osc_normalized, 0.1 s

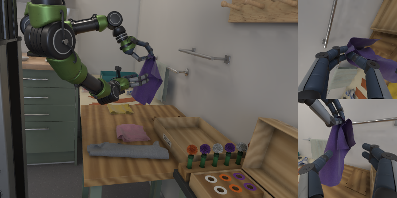R 435 164 239, 86 45 24, 44 -89 10, 73, tips 0 -46 145, 12 44 147, -12 44 147. L 488 224 337, 93 -4 -36, -36 -28 -89, 0, tips 0 5 143, 12 -7 145, -12 -7 145. Camera 199 -919 455, 25 93 -28, 97 -23 10

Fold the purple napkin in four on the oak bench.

[0.007, 0.002, 0.004, 0.000, 0.000, 0.000, -0.16, 0.000, 0.000, 0.000, 0.000, 0.000, 0.000, 0.000, 0.000, 0.000, 0.000, 0.000, 0.000, 0.000, 0.000, 0.000, 0.99, 0.000, 0.000, 0.000, 0.000, 0.000, 0.000, 0.000, 0.000, 0.000]
